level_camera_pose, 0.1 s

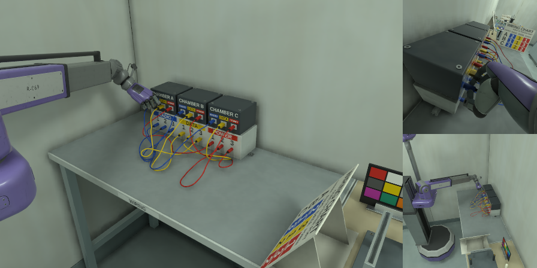R -219 540 1307, 25 90 34, 80 0 -60, 0, tips 15 36 104, 19 61 104, 7 33 70, -7 29 65, -17 31 57. Base. Camera 1423, -1 46 89, 100 2 0
R445635577525590534580500440000t500500500i500500500m500500500r500500500l500500500 B500500500

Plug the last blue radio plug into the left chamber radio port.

R444632575525590534580500440001t500495500i499504501m500500501r500500501l500500501
